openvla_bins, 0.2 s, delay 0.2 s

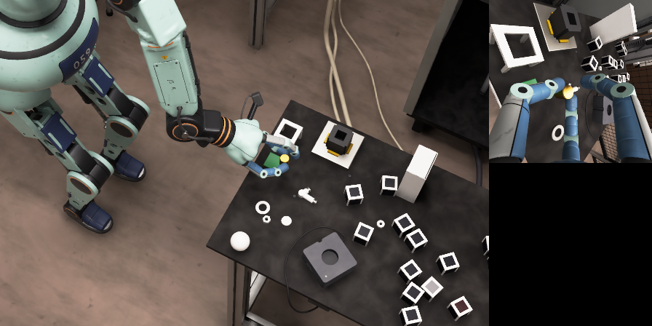R 85 -11 1699, 80 31 52, 23 64 -73, 24, tips 0 -18 146, 21 12 147, -15 10 147. Base. Camera 1594, 2 -45 -90

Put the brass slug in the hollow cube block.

159 111 133 131 116 110 16 128 128 128 128 128 128 128 128 128 128 128 128
